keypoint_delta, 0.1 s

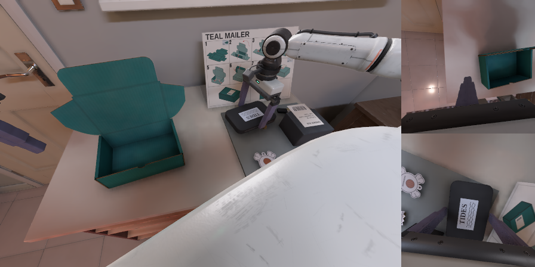R 206 419 438, 0 100 0, -41 0 91, 128. L -412 312 205, 20 98 7, 92 -21 32, 0. Base. Head -31 52. Camera 1332, 0 78 62, 100 0 0

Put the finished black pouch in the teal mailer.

R500500500498499504502500495 L500500500 B500500500
